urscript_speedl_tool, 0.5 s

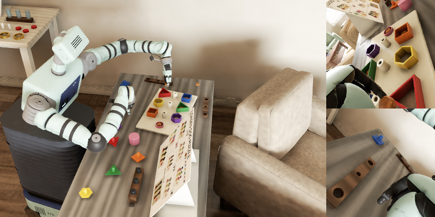R -166 1191 1493, 1 100 0, 16 -1 99, 25, tips 12 13 104, 12 65 105, 5 37 62. L 30 1175 1719, 1 100 1, -28 0 96, 10, tips 13 -24 104, 14 -56 105, 6 -37 54. Base. Camera 1260, 0 62 78, 100 -1 0

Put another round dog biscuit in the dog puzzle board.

speedl(in_tool([0.214, 0.059, 0.025, 0.01, 0.01, -0.94]), a=5) # right
rq_move(175) # right
set_thumb([0.000, 0.000, 0.000]) # right
set_index([0.000, 0.000, 0.000]) # right
set_middle([0.000, 0.000, 0.000]) # right
speedl(in_tool([0.037, -0.025, 0.023, 0.00, 0.00, 0.14]), a=5) # left
rq_move(255) # left
set_thumb([0.000, 0.000, 0.000]) # left
set_index([0.000, 0.000, 0.000]) # left
set_middle([0.000, 0.000, 0.000]) # left
set_base([0.000, 0.000, 0.000])
